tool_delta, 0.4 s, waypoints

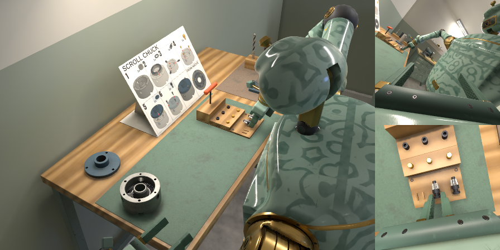R 235 868 1113, -27 95 17, 54 0 84, 17. L -49 723 520, 73 -21 65, 51 -47 -72, 110. Base. Camera 897, -1 62 79, 100 2 0

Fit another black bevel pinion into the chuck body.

R535472451500500500483 L500500500 B500500500
